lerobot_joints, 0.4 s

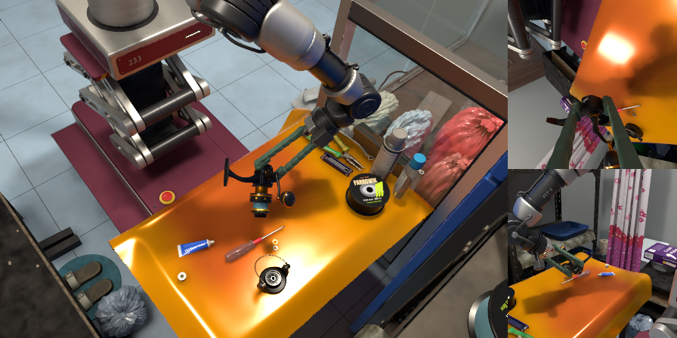R joints -2 79 39 79 111 -92 105, 518 63 132, -23 -70 -67, 54 48 -69, 41. Torso joints 26. Camera 898 -342 909, -42 40 -82, 64 77 4
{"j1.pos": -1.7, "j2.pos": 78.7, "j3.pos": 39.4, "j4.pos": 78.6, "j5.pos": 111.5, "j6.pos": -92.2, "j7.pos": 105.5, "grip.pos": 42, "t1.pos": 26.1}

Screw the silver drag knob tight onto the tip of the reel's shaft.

{"j1.pos": -2.5, "j2.pos": 79.8, "j3.pos": 39.4, "j4.pos": 76.6, "j5.pos": 110.9, "j6.pos": -89.7, "j7.pos": 122.2, "grip.pos": 33, "t1.pos": 26.9}
